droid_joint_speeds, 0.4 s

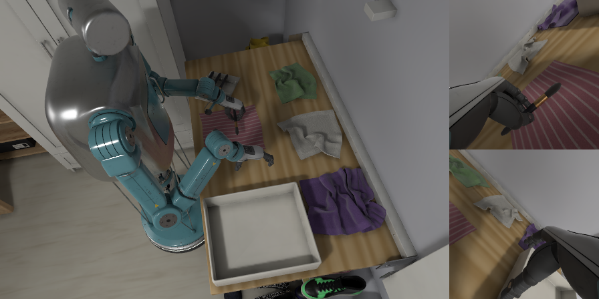R joints 10 21 -17 128 9 -92 26, 420 -210 952, 0 0 -100, 100 0 0, 96, tips 15 -12 123, 21 106 124, 4 106 125. L joints 4 10 -28 108 -7 -70 25, 412 115 832, 0 1 -100, -99 11 0, 10, tips 15 -34 124, 21 -59 125, 4 -60 125. Torso joints 390. Base. Camera 318 -748 1915, 1 55 -84, 98 -18 -11

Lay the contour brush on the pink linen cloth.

[0.00, 0.00, 0.00, 0.00, 0.00, 0.00, 0.00, 0.00, 0.000, 0.000, 0.000, 0.000, 0.000, 0.000, 0.000, 0.000, 0.000, 0.15, 0.07, -0.32, -0.22, -0.09, 0.07, 0.39, 1.00, 0.000, 0.002, 0.000, 0.001, -0.003, 0.000, 0.000, -0.003, 0.000, -0.001, 0.000, 0.000, 0.000]
